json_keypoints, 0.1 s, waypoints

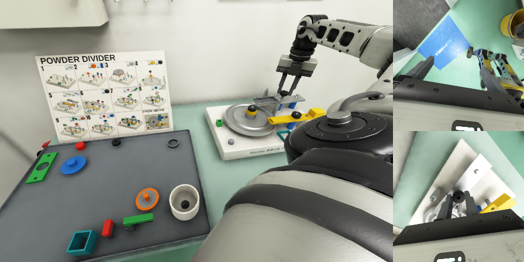R 219 -703 135, 0 0 -100, -97 -25 0, 28. L 215 440 197, 0 0 -100, 0 -100 0, 110. Base. Head -47 42. Camera 97 -61 421, 51 -55 -67, -73 -68 0
{"right": {"points": [219.1, -702.5, 255.0, 242.6, -696.8, 135.0, 195.7, -709.1, 135.0]}, "left": {"points": [215.1, 439.8, 317.4, 215.2, 375.0, 197.3, 215.2, 505.0, 197.5]}, "base": [0.0, 0.0, 0.000], "head": [-0.823, 0.732]}

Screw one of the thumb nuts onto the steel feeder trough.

{"right": {"points": [220.0, -703.3, 248.2, 236.2, -698.7, 128.1, 202.1, -707.9, 128.4]}, "left": {"points": [214.2, 440.9, 317.7, 213.9, 375.7, 197.9, 214.1, 505.7, 197.6]}, "head": [-0.820, 0.731]}
